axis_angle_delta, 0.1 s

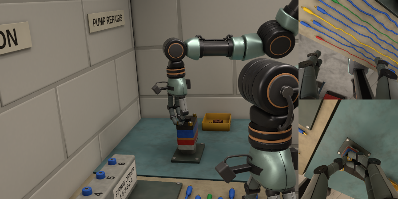R 519 -403 139, -1 0 -100, 19 -98 -1, 0, tips 0 -10 145, 12 7 145, -12 2 144. L 545 237 162, 0 0 -100, 0 -100 0, 126, tips 0 75 145, 12 -74 147, -12 -74 147. Base. Camera 789 686 521, -15 -95 -26, -98 18 -8

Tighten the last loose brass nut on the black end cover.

right position: 0.2 -0.1 0.1; rotation: -0.01 -0.01 -1.00 29.0; gripper: 0.0; thumb: 0.0 1.0 -0.5; index: 0.0 -0.7 -0.3; middle: 0.0 -0.4 -0.2
left position: 0.0 0.0 0.0; rotation: 0.80 0.60 -0.02 0.1
base: 0.0 0.0 0.0
